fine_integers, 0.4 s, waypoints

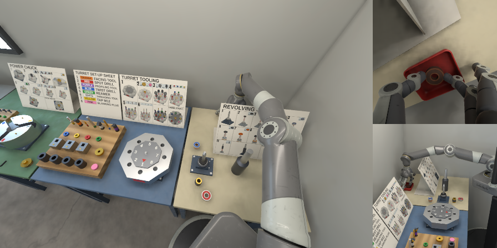R 665 467 883, 0 0 -100, -10 100 0, 40, tips 0 -33 175, 30 96 176, 0 30 178, -30 100 175. Base. Head 46 52. Camera -7 211 1636, 43 44 -79, 72 -70 0
66454,46704,88261,1557,-31356,16,4006,0,-3346,17534,3034,9568,17627,0,2990,17757,-3035,9956,17484,0,0,0,8013,9084

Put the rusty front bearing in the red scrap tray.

66464,46726,87836,1554,-31375,-2,2558,0,-2346,17334,3034,9468,17627,0,1290,17257,-3034,9936,17495,-8,0,2,8007,9084
